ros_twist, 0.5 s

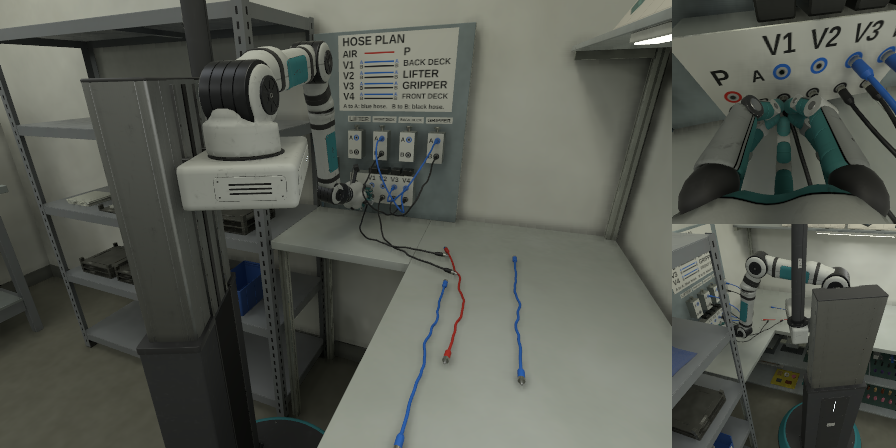R 354 640 99, 55 77 -31, 30 -54 -79, 10, tips 0 -13 147, 12 -4 146, 8 10 146, -8 10 146, -13 -4 146. Base. Camera 224 -713 530, 1 93 -37, 100 -2 -2

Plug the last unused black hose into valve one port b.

twist: {linear: {x: -0.008, y: -0.017, z: -0.008}, angular: {x: 0.00, y: 0.00, z: 0.00}}
gripper: {position: 0.000}
thumb: {thumb_x: 0.000, thumb_y: 0.000, thumb_z: 0.000}
index: {index_x: 0.000, index_y: 0.000, index_z: 0.000}
middle: {middle_x: -0.002, middle_y: 0.001, middle_z: 0.000}
ring: {ring_x: 0.000, ring_y: 0.000, ring_z: 0.000}
little: {little_x: 0.000, little_y: 0.000, little_z: 0.000}
cmd_vel: {linear: {x: 0.000, y: 0.001}, angular: {z: 0.000}}
